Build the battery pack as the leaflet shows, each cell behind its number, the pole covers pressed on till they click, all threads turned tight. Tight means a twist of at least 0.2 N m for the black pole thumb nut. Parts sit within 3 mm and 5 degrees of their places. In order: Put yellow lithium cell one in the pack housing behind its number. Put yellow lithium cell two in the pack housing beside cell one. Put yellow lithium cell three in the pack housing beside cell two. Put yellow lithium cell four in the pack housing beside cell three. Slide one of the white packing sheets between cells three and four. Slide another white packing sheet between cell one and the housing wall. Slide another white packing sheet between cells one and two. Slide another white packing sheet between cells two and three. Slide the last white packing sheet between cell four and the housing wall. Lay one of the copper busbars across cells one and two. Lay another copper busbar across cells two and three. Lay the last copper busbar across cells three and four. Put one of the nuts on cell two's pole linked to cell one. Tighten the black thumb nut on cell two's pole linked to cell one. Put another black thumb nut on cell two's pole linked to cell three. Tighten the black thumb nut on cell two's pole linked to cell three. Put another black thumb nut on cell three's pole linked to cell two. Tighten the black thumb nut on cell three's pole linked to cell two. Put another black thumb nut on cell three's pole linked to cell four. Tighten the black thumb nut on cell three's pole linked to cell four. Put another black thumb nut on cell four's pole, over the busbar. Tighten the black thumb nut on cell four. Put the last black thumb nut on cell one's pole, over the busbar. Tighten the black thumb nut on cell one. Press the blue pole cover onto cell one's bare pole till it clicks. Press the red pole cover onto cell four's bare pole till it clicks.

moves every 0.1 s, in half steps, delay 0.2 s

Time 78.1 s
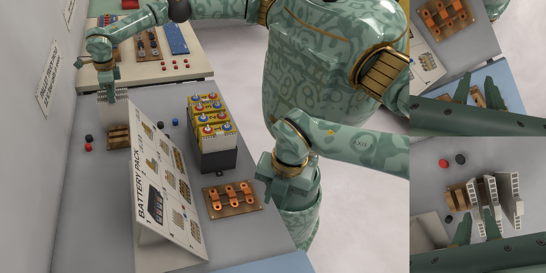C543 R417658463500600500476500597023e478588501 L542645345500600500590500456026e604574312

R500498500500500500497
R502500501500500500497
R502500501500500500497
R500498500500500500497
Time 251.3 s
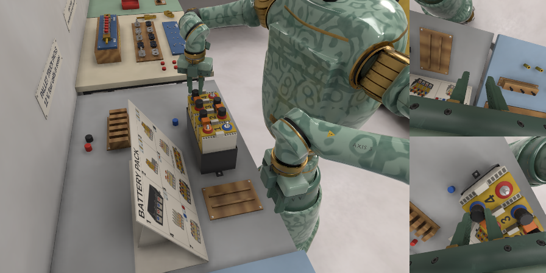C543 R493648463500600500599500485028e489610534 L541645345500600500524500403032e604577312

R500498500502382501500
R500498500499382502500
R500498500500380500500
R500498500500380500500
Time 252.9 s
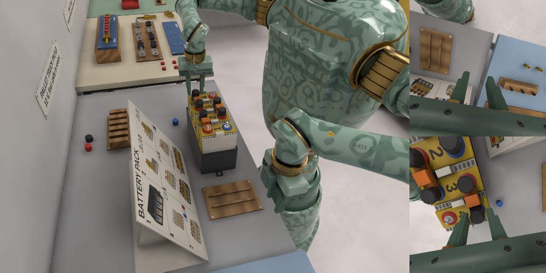C543 R493648463500600500404500472033e486589535 L541645345500600500524500403032e604577312

R500498500502382501500
R500498500500382500500
R502500501500390500500e501474496
R500500500500430500500
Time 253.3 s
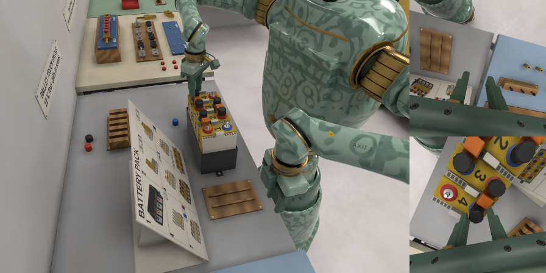C543 R493648463499600500462500407033e486584534 L541645345500600500524500403032e604577312

hold
hold
R502498501500500500500
hold
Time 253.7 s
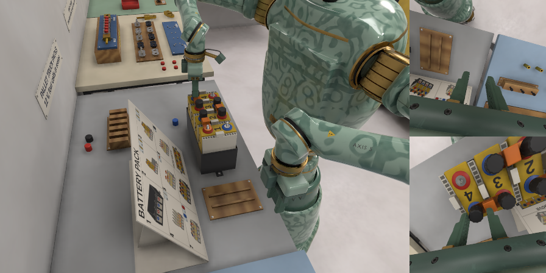C543 R493648463500600500503500400033e486581534 L541645345500600500524500403032e604577312

R500500500500508500467
R500500500500550500500
R500500497499594502500
R500500497500616500500
R500500497498620499500
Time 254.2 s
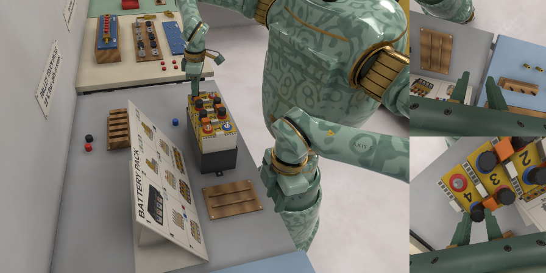C543 R493648463500600500479500402025e486581534 L541645346500600500524500403032e604577312

R500500497497622500500
R501500496498620499500
R501500496498620499500
R501500496497620500500
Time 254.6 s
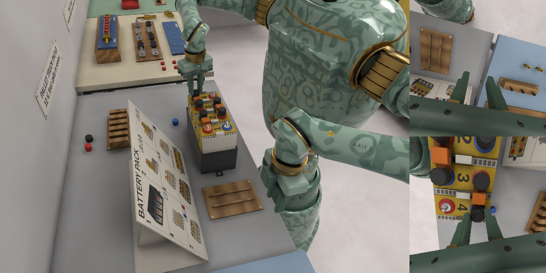C543 R493648463500600501410500456025e486586535 L541645345500600500524500403032e605577312

R501500496497620500500
R500500497497620500500
R500500497498622499500
R500500497498622499500
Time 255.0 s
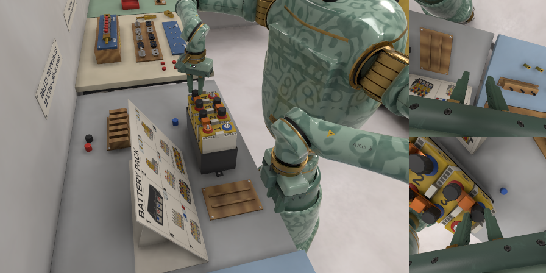C543 R493648463500600501405500532025e486590535 L541645345500600500524500403032e604577312

R500500497497620500500
R500500497497620500500
R500500497497620500500
R500500497497620500500
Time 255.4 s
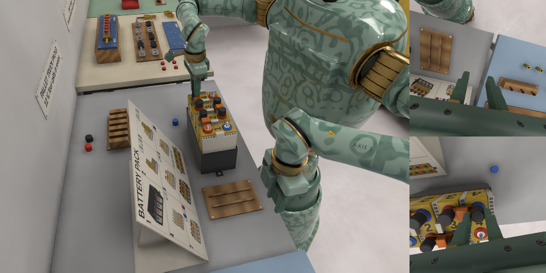C543 R493648463500600501476499597025e487596535 L541645345500600500524500403032e605577312

R500500497497620500500
R500500497497622500500
R500500497497622500500
R500500497499620502500
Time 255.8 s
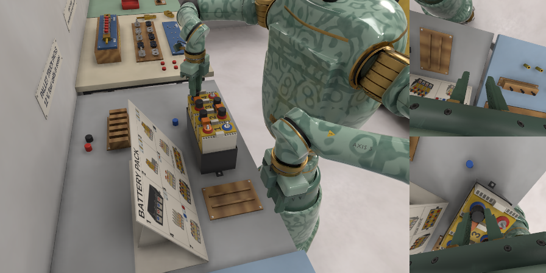C543 R493648463501600501561499579025e487601535 L541645345500600500524500403032e605577312

R500500497499620502500
R500498497499612502500
R501498498499572502500
hold
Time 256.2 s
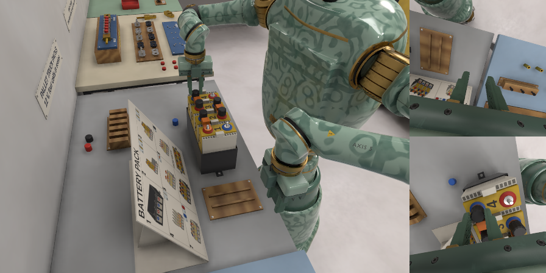C543 R493648463501600501600499502025e488607534 L541645345500600500524500403032e605577312

hold
hold
R500498497499452502510
R500498497499402502508
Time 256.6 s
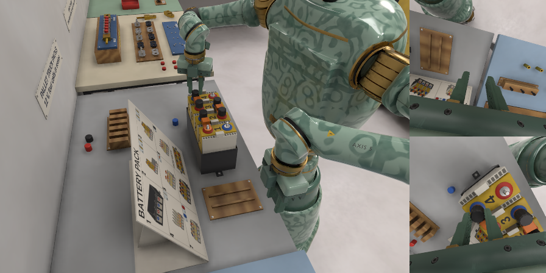C543 R493648463501600500598499481025e489610533 L541645345500600500524500403032e605577312

R501498498499382502500
R502500501500382500500
R502500501500382500500
R500498500500382500500
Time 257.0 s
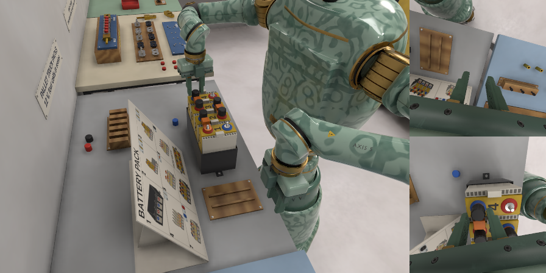C543 R493648463500600500587500549033e488605534 L541645345500600500524500403032e605577312

R502498501500382500500
R502500501500382500500
R502500501502380501500
R500498500502380501500
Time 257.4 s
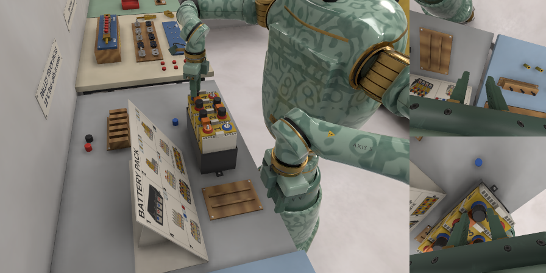C543 R493648463501600500517500599033e487599535 L541645345500600500524500403032e604577312

R500498500500382500500
R500498500500382500500
R500500500500382500500
R500500500500382500500
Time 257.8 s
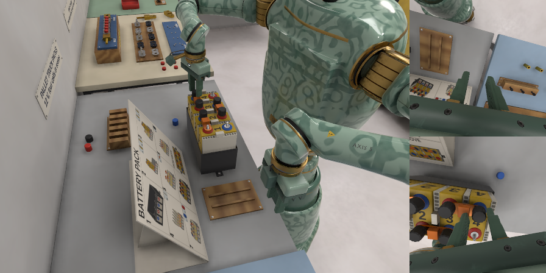C543 R493648463500600501442500581033e486594535 L541645345500600500524500403032e604577312

R500498500500382500500
R502498501500382500500
R502498501500380500500
R500498500500382500500
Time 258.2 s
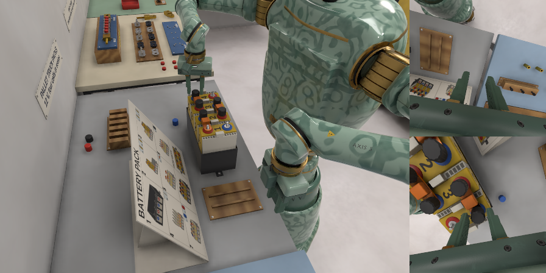C543 R493648463500600500400500494033e486589535 L541645345500600500524500403032e604577312

R500500500502382501500
R500500500502382501500
R500498500500382500500
R502498501500390500500
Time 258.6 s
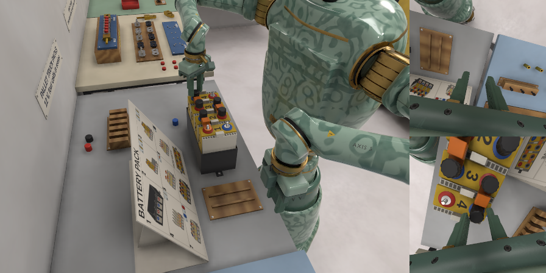C543 R493648463500600500442500418033e486585535 L541645345500600500524500403032e604577312

R502500501500430500500
hold
R500498500500496500500
R500498500
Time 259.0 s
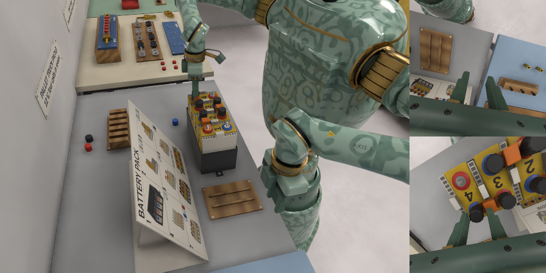C543 R493648463500600500503500400033e486582534 L541645345500600500524500403032e604577312

hold
R500500500500510500467e500494497
R500500500500552500500
R500500497499594502500
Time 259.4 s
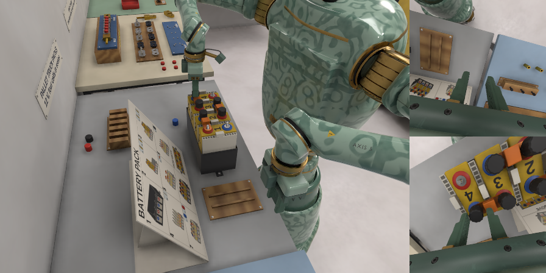C543 R493648463500600500503500400033e486581534 L541645345500600500524500403032e604577312

R500500497500614500500
R500500497498620499500
R501500496497620500500
R501500496497620500500
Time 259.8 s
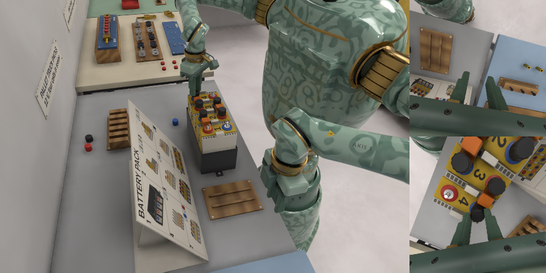C543 R493648463500600501439501421025e486583534 L541645345500600500524500403032e604577312

R501500496497620500500
R501498496497620500500
R501498496497620500500
R501498496497620500500
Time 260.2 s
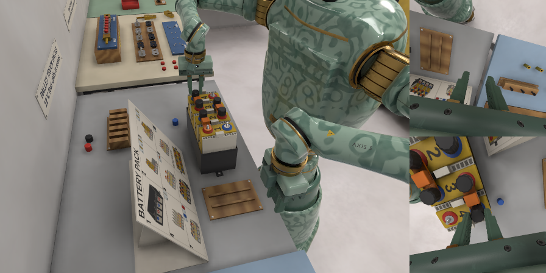C543 R493648463500600501400500499025e486588535 L541645346500600500524500403032e604577312

R501498496497620500500
R501498496497620500500
R501498496497620500500
R500498497497620500500
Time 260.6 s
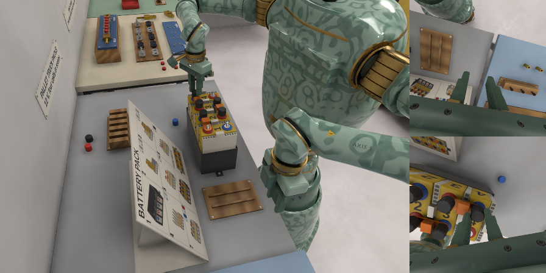C543 R493648463500600501437499578025e486593535 L541645345500600500524500403032e605577312

R500498497497620500500
R500498497497620500500
R500498497497620500500
R500498497498622499500
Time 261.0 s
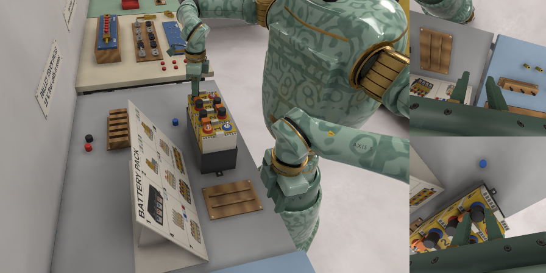C543 R493648463500600500521500598025e487598535 L541645345500600500524500403032e605577312

R500500497500624500500
R500500497499618502500
R500500497499594502500
R500500500500562500500
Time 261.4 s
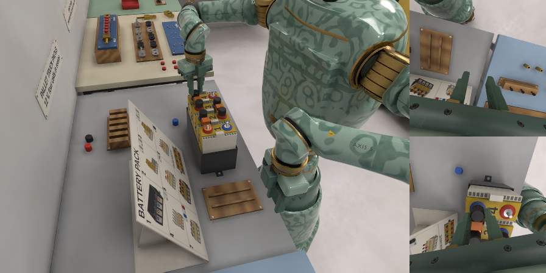C543 R493648463500600500589500545026e488604534 L542645345500600500524500403032e605577312

R500500500500534500500
hold
hold
hold
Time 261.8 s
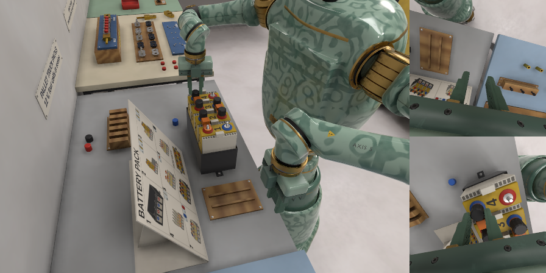C543 R493648463500600500600500508025e488608533 L541645345500600500524500403032e605577312

hold
R502500501500524500500
R502500501500540500500
R502500501500530500500
hold
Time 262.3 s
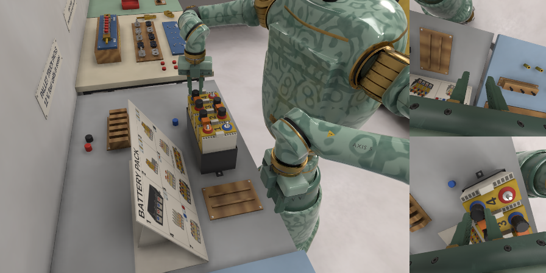C543 R493648463500600500600500497025e489608533 L541645345500600500524500403032e604577312

hold
R502500501500504500511
hold
hold
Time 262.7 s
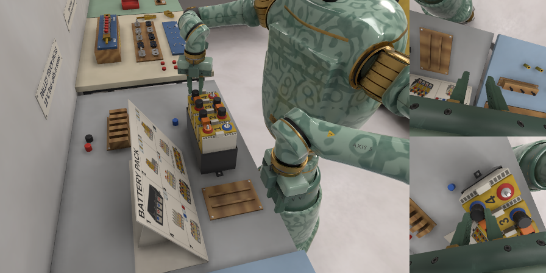C543 R493648463500600500599500489028e489609533 L541645345500600500524500403032e604577312

hold
R500494500500498500500
R500472500500494500500
R501450498499486502500
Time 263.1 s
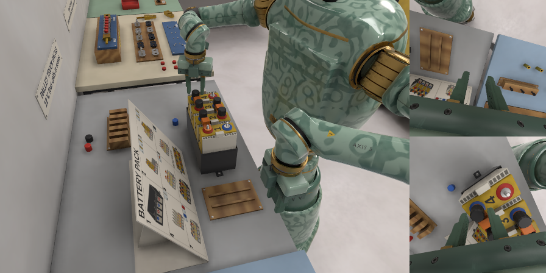C543 R493648463500600500599500488036e489609533 L541645345500600500524500403032e604577312

R503438500500462500500
R502434501500434500500
R500434500500416500500
R500434500500408500500
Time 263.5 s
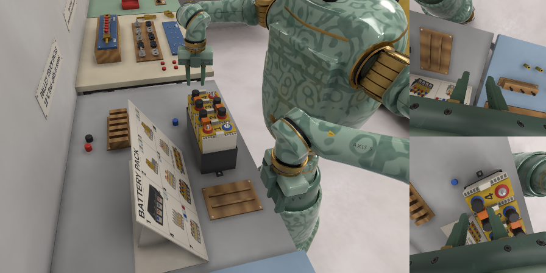C543 R493637463500600500600500509036e487603532 L541645345500600500524500403032e604577312

R502432501501404498500
R503432500500402500500
R503432500500402500500
R502434501500404500500
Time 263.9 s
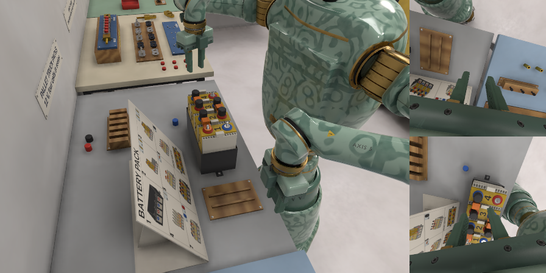C543 R493623463500600500570500571036e485590532 L541645345500600500524500403032e604577312

R500446500500420500500
R500458500500438500500
R502476501500466500500
hold
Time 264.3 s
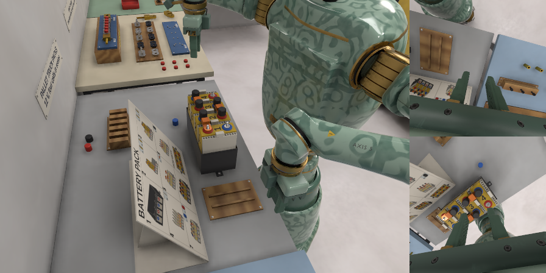C543 R493610463501600500513500599036e485578531 L541645345500600500524500403032e604577312

R500500500
R500500500500500500500
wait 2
B498497505
B495491513
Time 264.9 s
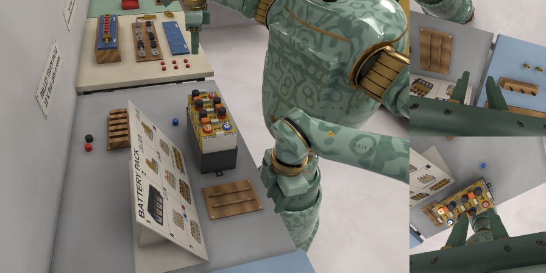C543 R493608463501600500503500600036e485576531 L541645345500600500524500403032e604577312

B492485522
B488479531
B485474539
B483469547
